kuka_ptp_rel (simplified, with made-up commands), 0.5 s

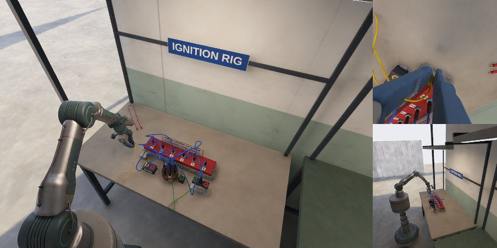R joints -2 59 85 -25 34 109, 676 -35 110, 9 -23 -97, 99 8 7, 8. Torso joints 330. Base. Camera -141 -449 1179, 70 5 -71, 9 -100 2

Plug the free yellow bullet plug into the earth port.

PTP_REL {A1 4.53, A2 1.25, A3 2.39, A4 -6.18, A5 -3.87, A6 1.50}
GRIP(0.4)
